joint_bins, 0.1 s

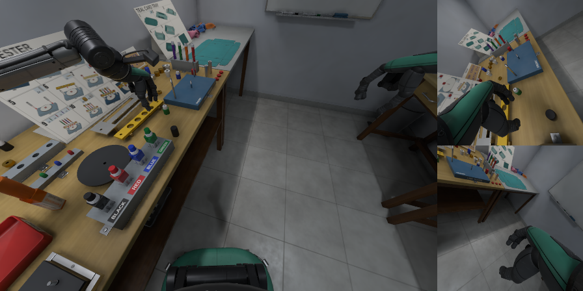R joints 98 93 -71 108 93 -68 4, 491 -423 201, 0 0 -100, 98 20 0, 47, tips 15 16 125, 24 77 125, 6 78 125, -9 41 66, -21 39 60. L joints 100 56 -83 103 63 -70 50, 599 215 134, -1 0 -100, -100 1 1, 39, tips 15 -20 125, 24 -74 125, 6 -73 125, -10 -40 66, -22 -39 59. Torso joints 189. Base. Camera 167 -3 428, 63 -2 -78, -3 -100 1

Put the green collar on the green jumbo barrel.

129 128 129 128 128 127 128 124 128 128 128 128 128 128 128 128 128 128 128 128 128 128 128 127 123 127 114 137 139 105 103 128 128 128 128 128 128 128 128 128 128 128 128 128 128 128 127 128 128 128
